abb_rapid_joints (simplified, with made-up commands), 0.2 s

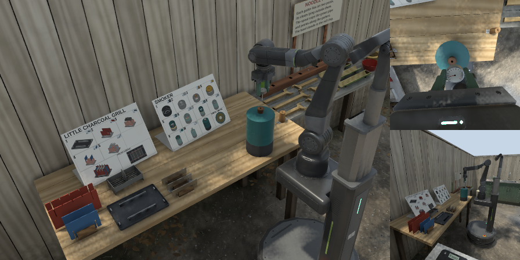R joints -17 2 97 0 81 16, 379 30 357, 0 -1 -100, 2 -100 1, 41. Torso joints 471. Base. Camera -793 1118 1331, 69 -41 -60, -55 -83 -8
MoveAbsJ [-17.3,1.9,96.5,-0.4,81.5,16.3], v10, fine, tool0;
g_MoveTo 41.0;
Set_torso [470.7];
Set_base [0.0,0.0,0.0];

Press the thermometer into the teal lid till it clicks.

MoveAbsJ [-18.9,1.8,97.2,0.0,80.8,17.9], v60, fine, tool0;
g_MoveTo 31.0;
Set_base [-0.1,0.0,0.0];
